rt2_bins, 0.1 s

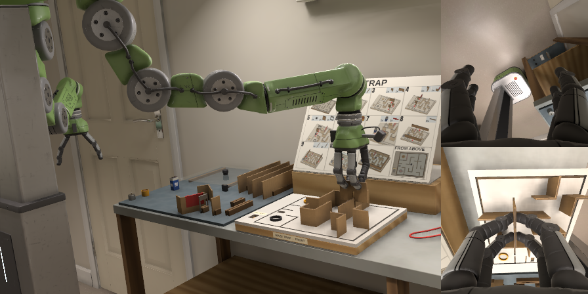R 485 -567 110, -2 -1 -100, -100 -2 3, 0, tips 18 -6 146, 18 7 146, -18 7 146, -18 -6 145. L 341 466 138, 0 0 -100, 83 -55 0, 126, tips 18 74 147, 18 -74 147, -18 -74 147, -18 74 147. Base. Camera -624 -1189 462, 71 68 -18, 68 -73 -10

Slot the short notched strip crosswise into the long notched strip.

0 128 128 126 128 128 128 255 128 128 128 128 128 128 128 128 128 128 128 128 128 128 128 128 128 128 0 128 128 128 128 128 128 128 128 128 128 128 128 128 128 128
